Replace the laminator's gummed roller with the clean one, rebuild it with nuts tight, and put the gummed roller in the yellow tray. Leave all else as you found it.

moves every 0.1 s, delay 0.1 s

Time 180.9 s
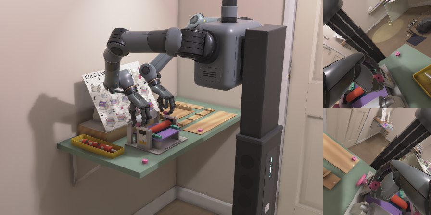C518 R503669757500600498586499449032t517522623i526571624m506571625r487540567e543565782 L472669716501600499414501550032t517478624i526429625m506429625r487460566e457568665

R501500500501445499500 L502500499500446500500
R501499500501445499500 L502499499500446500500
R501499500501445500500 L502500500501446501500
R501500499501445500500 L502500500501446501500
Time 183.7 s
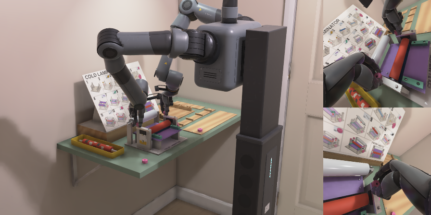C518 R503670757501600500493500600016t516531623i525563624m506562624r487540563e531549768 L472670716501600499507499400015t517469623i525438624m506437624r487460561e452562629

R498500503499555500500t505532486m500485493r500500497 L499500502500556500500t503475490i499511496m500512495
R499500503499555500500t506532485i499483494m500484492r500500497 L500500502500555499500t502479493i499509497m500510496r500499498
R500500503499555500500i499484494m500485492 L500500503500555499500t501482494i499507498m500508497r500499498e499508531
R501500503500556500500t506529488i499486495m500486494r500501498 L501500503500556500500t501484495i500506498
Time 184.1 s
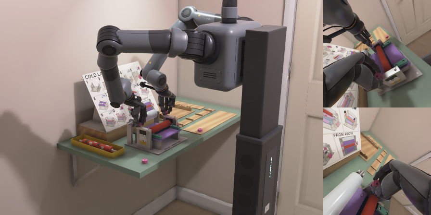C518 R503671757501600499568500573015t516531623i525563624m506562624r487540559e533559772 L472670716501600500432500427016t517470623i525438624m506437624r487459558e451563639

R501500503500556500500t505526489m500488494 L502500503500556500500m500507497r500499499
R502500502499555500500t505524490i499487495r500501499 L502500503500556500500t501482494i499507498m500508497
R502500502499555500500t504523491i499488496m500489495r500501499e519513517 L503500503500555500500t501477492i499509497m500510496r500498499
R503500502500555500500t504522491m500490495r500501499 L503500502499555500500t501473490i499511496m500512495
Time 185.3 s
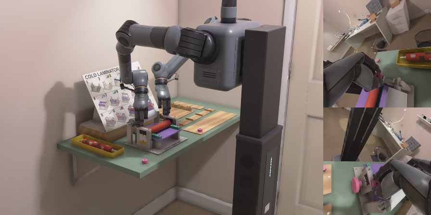C518 R503670758500600499501499400015t516531622i525563624m506562623r486543556e566569794 L472671716501600500498500600015t518469623i525437624m506437624r486457556e467561682

R502499497500555500500 L504499498499555500500t500477492
R501499497500555501500 L503499498499556500500
R500500497499555501500t505528488i499486495m500488494 L502500497499555500500e508479503
R499499496499556501500 L502499497500556500500
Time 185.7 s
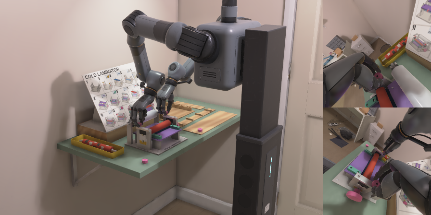C518 R503671757501600499421500439015t516531623i525563624m506562623r486543556e581563798 L472671716501600499579500561016t517469623i525437624m506436625r486457556e473549688

R498499497500555501500t505527489m500489495e488487498 L501499498500555499500t500479492e506478499
R498499498500555500500e494507500 L500500499500555499500
R500499500501543499500t505529488m500489495e502520501 L501499499500543500500t500480493i499510497m500511495
R501499500501521499500 L501499499500521500500t501479493
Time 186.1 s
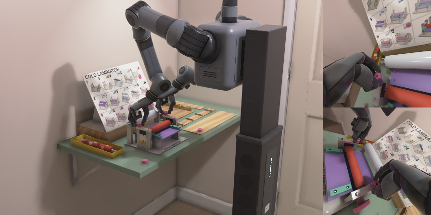C518 R503671757501600498401501515016t516530623i525562624m506561623r486543556e579564797 L472671716501600500599499486016t516469623i525437624m506436625r486457556e476541687

Lt502478493i499510497m500512495
Rt504525491i499488496m500490496 L501499499500501500500
Rt503520493i499491497m500493497
Rt503519494 Lt501480493m500511495
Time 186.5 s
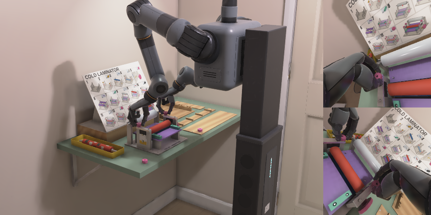C518 R503671757501600499403501525016t517530623i525563624m506562623r486543556e579565797 L472671716501600500597499476016t516469623i525437624m506436625r486457556e476540687

Rt502510498i500495499m500496499 Lt501490497i500505499m500506498
R500499499500498500500t500501500i500499500m500499500 L500499499500499500500t500501500i500501500m500501500
R501498500500496500500t500499500i500501500m500501500 L500498499500497500500i500499500m500499500
R501498500500495500500i500501499m500501499 L501497499500494500500t500501500i500499500m500499500
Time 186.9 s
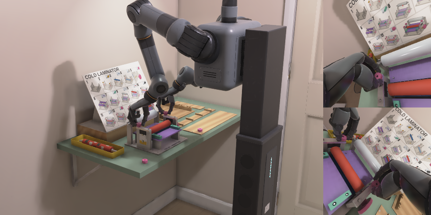C518 R503671757501600499403501523018t517529623i525564624m506562624r486543556e580565797 L472670716501600500597499476018t517471624i525436625m506435625r486457556e476540687

R501497500500483500500t500499499i500502499m500502499 L501497500500482500500t500501500i500498500m500498500
R501497500500464501500t500498500i500502500m500502500 L500497500500463500500t500502500i500498500m500498500
R500498500500450501500t500494500i501506501m500506500r500499504 L499499500499450500500t500507499i501494499m500494499r500502504
R500499501500446500500i500504501m500507501r500498506 L499500500499447500500t500506499i501493499m500496499r500503506
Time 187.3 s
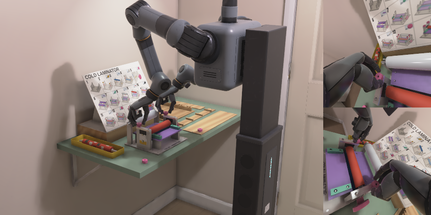C518 R503670757500600500403500475025t517526623i525568624m506566624r487542557e583562798 L472669716501600499597500526025t517473624i525432625m506431625r486457557e474545687

R499500501500445499500r500498507 L499501500500446500500t500504500i500496500r500502507
R499500500499445499500t500499501i500501500m500502501r500499505e478505498 L499501499500446500500i500500501r500501506
R499500499499446499500r500500504 L498501498500446499500r500500504
R500500499500446499500m500499500 L499500499500446500500
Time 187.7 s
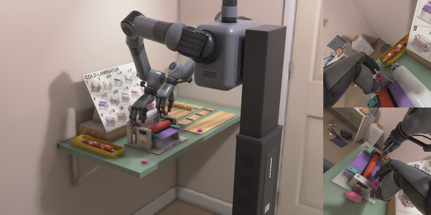C518 R503670757500600499452499412033t517522624i526571625m506572625r487540565e574563797 L472669716501600499547500588032t516478623i526428625m506429624r487460565e469556684

R499499499500445500500 L500500499500446500500r500500501
R499500499500445500500r500500501 L500500499500446500500r500500501
R499500499500445499500 L499501498500446500500e485516481
R499499498500446499500 L499501498500446500500
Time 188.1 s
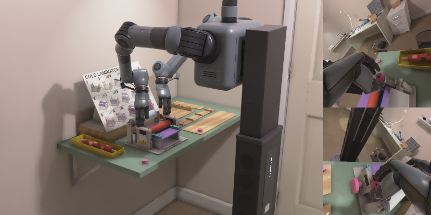C518 R503669757499600499532499405033t517522624i526571625m506571625r487540567e557566791 L472669716501600499467501595032t516478624i526429625m506429624r487460567e463565677

R500499498501446499500 L500500498501446500500
R500499498501445500500e461495475 L500499498501446500500
R500500498501445500500 L501500498501446500500
R500500499501445499500 L501500499500446500500
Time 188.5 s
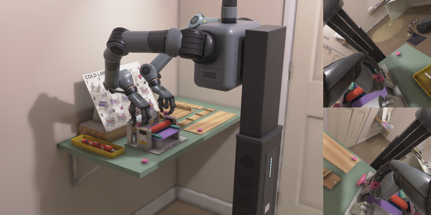C518 R503669757500600498591500459033t517522624i526571625m506571625r487540567e542565781 L472669715501600499409501541032t516478624i526429625m506429624r487460567e456568663

R500500499501445499500 L501500499500446500500e487495457
R500500499501445500500 L501500499501446500500
R501500499500445500500 L502500500501446501500
R501500499500446500500 L502500500501446501500
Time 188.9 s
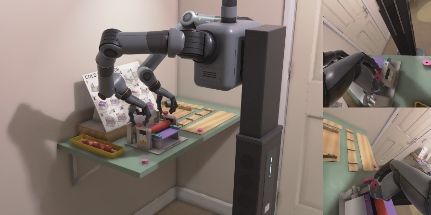C518 R504669757501600499596500529033t517522624i526571625m506571625r487540567e535561774 L472669715501600499404501470032t516478624i526429625m506429624r487460567e452566649

R501500499501445500500e488476481 L502500500501446501500
R500500499501445500500 L502499501501445501500
R500500500500445500500 L502499501501445501500
R501500500500446500500e503482498 L502499501501446501500
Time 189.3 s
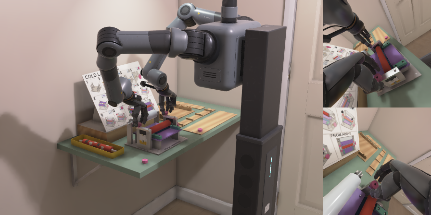C518 R504670757501600499544500590033t517522624i526571625m506571625r487540567e530551767 L472670716501600499457499410032t516478624i526429625m506429624r487460567e451563633

R501499500500446500500 L502499502501446501500
R499500500500446501500e507483502 L500498502501446501500e499508501
R499500500500458500500e510491509 L500499499500458502500e499518496
R500500498500480500500 L501500497499480502500
